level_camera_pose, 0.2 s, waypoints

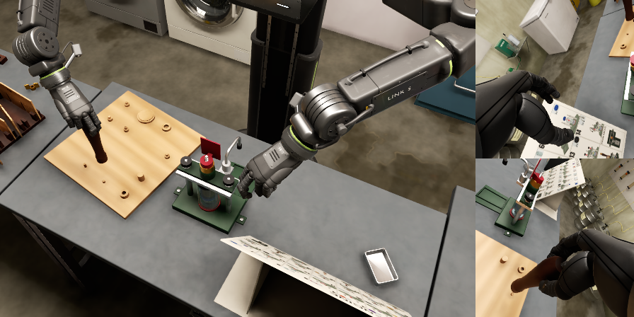R -334 751 641, 0 100 0, 69 0 -73, 29, tips 13 18 104, 21 59 105, 6 59 105, -8 34 49, -18 33 44. L 59 664 424, 0 100 0, 92 0 39, 50, tips 12 -8 104, 20 -70 106, 5 -71 105, -8 -34 56, -18 -33 50. Base. Camera 985, 2 81 59, 100 -2 0
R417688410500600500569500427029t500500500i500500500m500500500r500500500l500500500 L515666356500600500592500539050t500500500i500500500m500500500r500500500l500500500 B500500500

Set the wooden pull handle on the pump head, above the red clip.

R429680403500600500569500427014t502522493i498487496m500489496r500501499l500501499 Li500501500
